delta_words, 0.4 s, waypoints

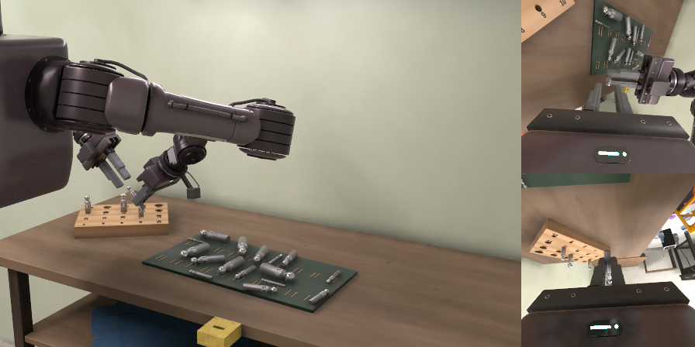R -284 443 1422, -62 71 33, -47 0 -88, 9. L -332 400 1447, 63 71 -33, 62 -71 -33, 24. Base. Camera 586, 0 25 97, 100 -2 0

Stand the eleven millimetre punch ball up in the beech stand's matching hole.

R up 1 away 1 tipaway 0 close 9 L right 29 down 30 near 12 cw 1 B500500500
